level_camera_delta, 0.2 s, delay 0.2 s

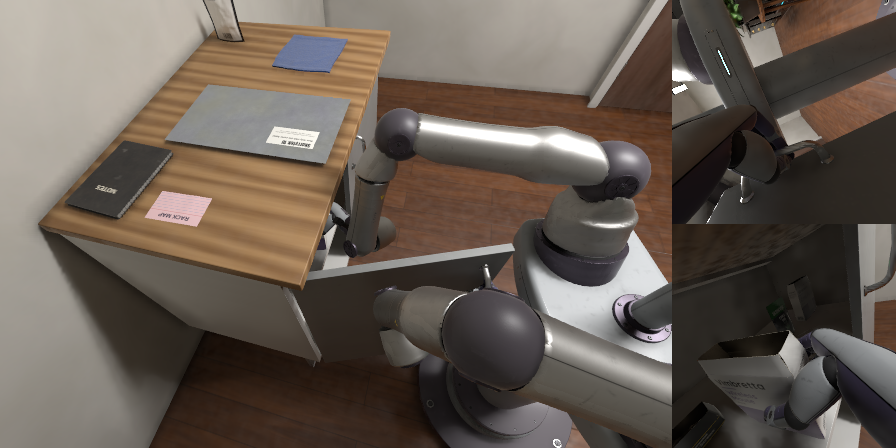R -143 822 562, -83 55 -4, -4 0 100, 65, tips 17 12 137, 26 94 138, 5 94 138, -16 94 134. L 271 716 294, 41 31 86, -90 -2 44, 0, tips 16 -52 133, 23 -59 138, 6 -56 137, -12 -52 134. Camera 1457, -6 82 56, 100 7 0

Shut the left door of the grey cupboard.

R506498500500500500516t500489500i500508500m500507500r500508500 L499500500500500500500t504478489i498521491m500508495r500500500
